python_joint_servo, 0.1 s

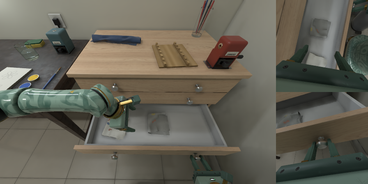R joints 12 64 -75 123 -39 -81 138, 346 -287 515, 85 -1 -53, -1 -100 1, 34. L joints 94 36 -88 128 84 -79 22, 473 25 686, 16 -42 -89, -98 1 -18, 85. Torso joints 87. Base. Head 0 50. Camera 273 0 1108, 64 0 -77, 0 -100 0
right.servo_j([0.216, 1.126, -1.314, 2.148, -0.682, -1.418, 2.404])
right.gripper.move(0.034)
left.servo_j([1.645, 0.630, -1.541, 2.226, 1.461, -1.378, 0.392])
left.gripper.move(0.085)
torso.move(0.087)
base.move(0.000, 0.000, 0.000)
head.move(0.001, 0.874)

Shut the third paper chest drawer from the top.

right.servo_j([0.251, 1.121, -1.295, 2.141, -0.651, -1.382, 2.373])
right.gripper.move(0.024)
left.servo_j([1.645, 0.629, -1.541, 2.223, 1.462, -1.377, 0.389])
